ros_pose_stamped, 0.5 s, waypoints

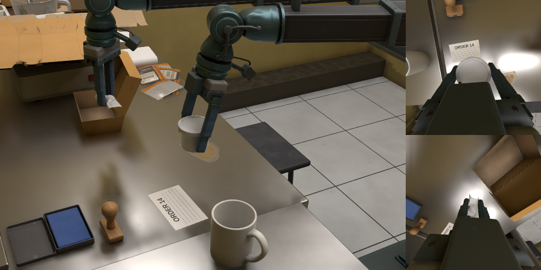R 876 -328 1015, 0 0 -100, -83 -56 0, 21. L 772 -85 1023, 26 0 -97, 0 -100 0, 72. Camera 1178 719 1595, -40 -75 -53, -89 45 3
right_pose: {position: {x: 0.8756, y: -0.3275, z: 1.0149}, orientation: {x: 0.882, y: -0.472, z: 0.000, w: 0.001}}
right_gripper: {position: 0.0211}
left_pose: {position: {x: 0.7718, y: -0.0845, z: 1.0234}, orientation: {x: -0.992, y: 0.000, z: -0.130, w: 0.000}}
left_gripper: {position: 0.0719}

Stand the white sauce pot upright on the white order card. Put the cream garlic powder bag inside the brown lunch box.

right_pose: {position: {x: 0.8666, y: -0.4416, z: 1.0072}, orientation: {x: 0.699, y: -0.715, z: 0.001, w: 0.002}}
right_gripper: {position: 0.0201}
left_pose: {position: {x: 0.8252, y: -0.0475, z: 1.0159}, orientation: {x: -0.991, y: 0.001, z: -0.130, w: 0.000}}
left_gripper: {position: 0.0670}
